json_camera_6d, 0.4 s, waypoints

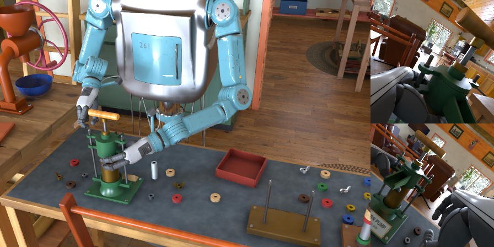R -325 14 1203, 2 97 25, -26 25 -93, 13, tips 17 27 106, 17 67 107, 6 43 74. L -237 101 1103, -91 18 37, 24 -50 83, 46, tips 12 -17 124, 23 -77 125, 5 -80 125. Base. Camera 788, 0 -86 -51
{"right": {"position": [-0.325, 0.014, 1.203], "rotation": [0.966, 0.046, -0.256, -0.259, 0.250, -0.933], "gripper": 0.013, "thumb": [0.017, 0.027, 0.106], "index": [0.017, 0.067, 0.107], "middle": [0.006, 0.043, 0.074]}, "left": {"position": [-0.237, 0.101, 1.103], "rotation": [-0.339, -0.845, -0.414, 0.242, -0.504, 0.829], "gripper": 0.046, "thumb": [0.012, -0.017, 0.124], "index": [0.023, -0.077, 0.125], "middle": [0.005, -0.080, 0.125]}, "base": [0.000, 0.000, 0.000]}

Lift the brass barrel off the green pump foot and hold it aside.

{"right": {"position": [-0.325, 0.014, 1.204], "rotation": [0.966, 0.046, -0.256, -0.259, 0.250, -0.933], "gripper": 0.013, "thumb": [0.017, 0.027, 0.106], "index": [0.017, 0.067, 0.107], "middle": [0.006, 0.043, 0.075]}, "left": {"position": [-0.237, 0.095, 1.099], "rotation": [-0.333, -0.850, -0.409, 0.241, -0.496, 0.834], "gripper": 0.031, "thumb": [0.019, -0.058, 0.110], "index": [0.021, -0.055, 0.120], "middle": [0.005, -0.058, 0.119]}, "base": [0.000, 0.000, 0.000]}
